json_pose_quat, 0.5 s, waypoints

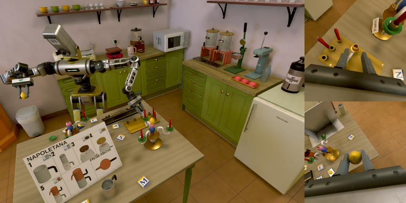R 466 -197 342, 70 18 -69, 25 -97 -1, 32. L 369 579 114, 37 54 -76, 81 -58 -1, 35. Base. Camera 1444 684 914, -84 -2 -55, 0 100 -3
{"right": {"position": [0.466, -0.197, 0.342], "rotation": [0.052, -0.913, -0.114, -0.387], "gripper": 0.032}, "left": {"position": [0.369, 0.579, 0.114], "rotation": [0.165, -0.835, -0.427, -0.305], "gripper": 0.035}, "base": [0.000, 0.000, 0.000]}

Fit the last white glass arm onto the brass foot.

{"right": {"gripper": 0.022}, "left": {"position": [0.391, 0.608, 0.074], "rotation": [0.165, -0.835, -0.427, -0.306]}}
